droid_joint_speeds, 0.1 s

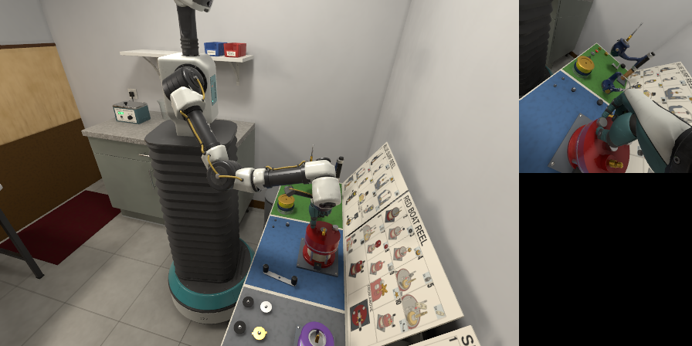R joints 31 30 75 65 -103 -78, 483 -351 136, 0 0 -100, 17 98 0, 10, tips 15 29 124, 15 65 125, 7 44 74, -10 41 66, -22 39 60. Torso joints 425. Base. Camera 334 -1015 712, -6 86 -51, 100 8 2

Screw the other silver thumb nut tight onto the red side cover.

[-0.08, 0.04, 0.11, 0.02, 0.13, 0.25, 0.94, 0.001, -0.010, 0.001, 0.001, -0.026, 0.001, 0.000, 0.000, 0.000, 0.000, 0.000, 0.000, 0.000, 0.000, 0.000, 0.000, 0.000, 0.000, 0.00]
